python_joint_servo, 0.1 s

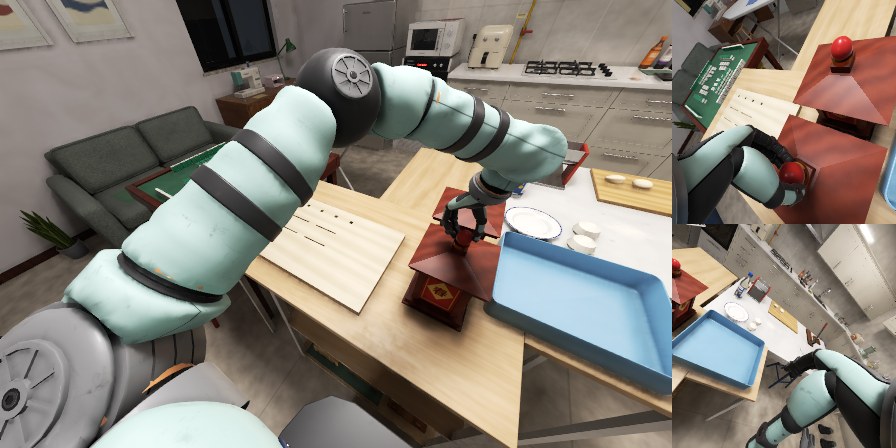R joints 93 103 -48 131 -129 120 -146, 378 -323 427, -1 0 -100, 92 -40 -1, 81, tips 13 -10 103, 18 89 104, 3 90 105. L joints 124 23 -118 68 147 -89 151, 545 11 246, -13 -33 -93, -35 -87 36, 27, tips 13 -18 104, 18 -56 106, 3 -58 105. Torso joints 259. Base. Head 33 38. Camera 122 44 610, 59 43 -68, 54 -84 -6
right.servo_j([1.622, 1.794, -0.830, 2.282, -2.254, 2.090, -2.552])
right.gripper.move(0.081)
right.move_thumb(0.013, -0.010, 0.103)
right.move_index(0.018, 0.089, 0.104)
right.move_middle(0.003, 0.090, 0.105)
left.servo_j([2.157, 0.401, -2.053, 1.195, 2.573, -1.553, 2.627])
left.gripper.move(0.027)
left.move_thumb(0.013, -0.018, 0.104)
left.move_index(0.018, -0.056, 0.106)
left.move_middle(0.003, -0.058, 0.105)
torso.move(0.259)
base.move(0.000, 0.000, 0.000)
head.move(0.573, 0.663)

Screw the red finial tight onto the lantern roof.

left.servo_j([2.141, 0.430, -2.012, 1.227, 2.492, -1.527, 2.490])
left.gripper.move(0.024)
left.move_thumb(0.013, -0.017, 0.105)
left.move_index(0.018, -0.054, 0.106)
left.move_middle(0.003, -0.053, 0.105)
head.move(0.571, 0.661)
